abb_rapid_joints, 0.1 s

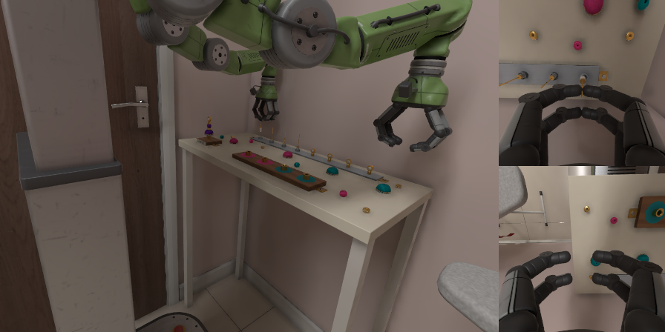R joints 21 -24 86 47 126 140 16, 456 -338 135, 0 0 -100, 0 100 0, 28, tips 18 -22 131, 18 22 130, -18 22 130, -18 -22 130. L joints 8 26 32 42 136 125 38, 623 269 85, 1 0 -100, 1 100 0, 0, tips 18 8 130, 18 -7 131, -18 -7 130, -18 7 130. Torso joints 819. Base. Camera -159 -523 257, 63 70 -32, 76 -65 7
T_ROB_R: MoveAbsJ [20.7,-23.6,85.7,46.7,126.4,139.6,15.7], vmax, fine, tool0;
T_ROB_R: g_MoveTo 28.1;
T_ROB_R: Set_thumb [18.4,-21.9,130.6];
T_ROB_R: Set_index [18.4,22.1,130.4];
T_ROB_R: Set_middle [-18.4,22.1,130.4];
T_ROB_R: Set_ring [-18.4,-22.1,130.4];
T_ROB_L: MoveAbsJ [7.6,26.3,32.4,42.0,136.4,124.7,38.4], vmax, fine, tool0;
T_ROB_L: g_MoveTo 0.0;
T_ROB_L: Set_thumb [18.4,7.7,130.4];
T_ROB_L: Set_index [18.4,-7.3,130.6];
T_ROB_L: Set_middle [-18.4,-6.7,130.4];
T_ROB_L: Set_ring [-18.4,6.7,130.4];
Set_torso [819.0];
Set_base [0.0,0.0,0.0];

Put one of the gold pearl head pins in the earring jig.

T_ROB_R: MoveAbsJ [20.7,-23.7,85.7,46.8,126.4,139.6,15.7], vmax, fine, tool0;
T_ROB_R: g_MoveTo 27.9;
T_ROB_R: Set_thumb [18.4,-22.6,130.8];
T_ROB_R: Set_index [18.4,21.8,130.2];
T_ROB_R: Set_middle [-18.4,21.8,130.2];
T_ROB_R: Set_ring [-18.4,-21.8,130.2];
T_ROB_L: MoveAbsJ [5.2,16.1,42.3,47.4,130.4,134.0,34.7], vmax, fine, tool0;
T_ROB_L: g_MoveTo 0.5;
T_ROB_L: Set_thumb [18.4,5.6,129.9];
T_ROB_L: Set_index [18.4,-4.8,129.5];
T_ROB_L: Set_middle [-18.4,-5.0,129.7];
T_ROB_L: Set_ring [-18.4,5.0,129.7];
